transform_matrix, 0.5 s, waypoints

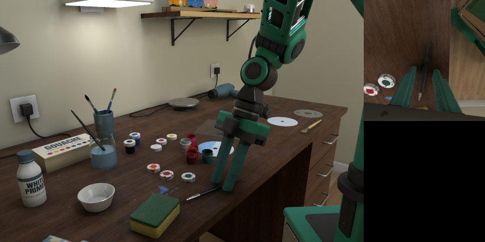R 474 303 17, -19 33 -93, -86 -50 0, 34. Camera -122 421 377, 95 -3 -32, -4 -100 -2
matrix: 0.468 -0.863 -0.188 0.474 -0.799 -0.505 0.327 0.303 -0.377 -0.003 -0.926 0.017; gripper: 0.034

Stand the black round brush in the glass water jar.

matrix: 0.468 -0.863 -0.189 0.474 -0.799 -0.505 0.327 0.304 -0.378 -0.002 -0.926 0.016; gripper: 0.000
